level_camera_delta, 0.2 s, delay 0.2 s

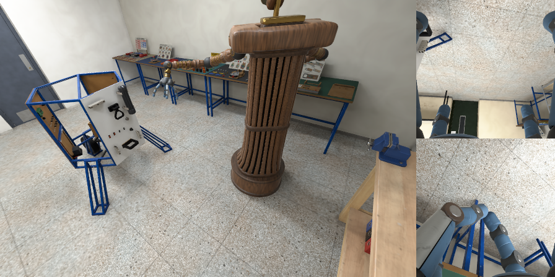R 640 819 1888, 0 100 0, -69 0 72, 0, tips 0 -9 178, 131 0 169, 0 8 178, -131 0 169. L -459 690 1594, -20 90 -39, 92 31 24, 195, tips 0 110 179, 110 0 179, 0 -110 179, -110 0 179. Base. Camera 1759, -4 61 79, 100 7 0

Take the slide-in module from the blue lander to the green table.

R501500500500500500500t500502499i500500500m500496498r500500500 L501499500500500500500 B462556545
